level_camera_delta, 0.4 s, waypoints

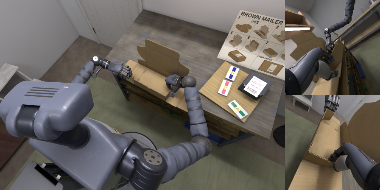R 86 903 470, 1 100 4, -66 -2 75, 0, tips 13 39 123, 21 51 126, 4 53 124, -13 53 121, -28 53 109. L -201 877 551, 55 82 -16, -76 57 31, 34, tips 15 -22 125, 21 -71 125, 4 -71 125, -12 -71 122, -28 -74 109. Base. Camera 1722, -10 90 42, 99 11 0

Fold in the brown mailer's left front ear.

R498523491495500501500t504515495i499490496m500498500r500498500l500499500 L562497504500518489499t500500499i500499500m500500500r500499500l500500500 B500500500
